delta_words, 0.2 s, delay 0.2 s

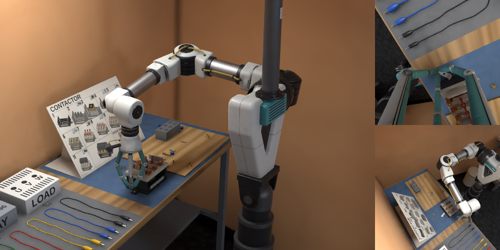R -178 996 1633, 0 100 0, -8 0 100, 5, tips 0 -4 198, 11 6 199, -8 6 199. Base. Camera 1886, 1 42 91, 100 -2 0

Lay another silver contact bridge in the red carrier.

R right 23 up 61 away 42 ccw 22 close 1t500512495i483490492m517490493 B500500500
